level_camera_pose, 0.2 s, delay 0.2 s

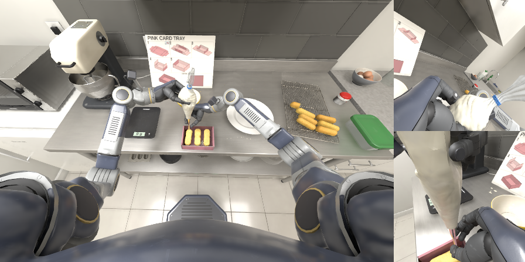R -33 539 378, -45 77 -46, -71 0 71, 14, tips 15 33 124, 24 62 125, 6 61 125, -10 40 66, -22 39 59. L -26 368 386, 91 19 -36, -37 4 -93, 15, tips 14 -19 125, 24 -49 125, 7 -49 126, -10 -41 60, -21 -40 54. Base. Head 0 58. Camera 639, 0 85 53, 100 0 0
R492635345455577454429500571014t500500500i500500500m500500500r500500500l500500500 L493592346591519464463504407015t500500500i500500500m500500500r500500500l500500500 B500500500 E500500

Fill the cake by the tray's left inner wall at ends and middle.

R491635344455577454429500571000t501510498i499494499m500495499 L494592346591519464463504407000t502488499i499504499m499505498r501500500
